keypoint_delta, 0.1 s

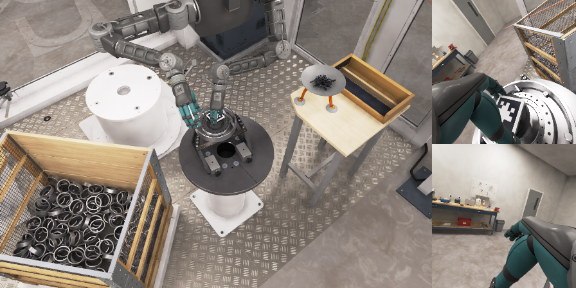R -95 948 767, 42 84 -35, 1 -39 -92, 96, tips 15 -12 123, 21 106 124, 4 106 125, -13 107 122. L -40 1271 1037, 0 100 -2, 11 2 99, 83, tips 15 2 125, 24 -95 126, 6 -97 125, -10 -42 57. Base. Camera 1908, -2 83 56, 100 3 0

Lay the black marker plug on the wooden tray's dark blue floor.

R500500500 L532468498495502479504497508t500493501i499504501m501503500r500500500 B500500500
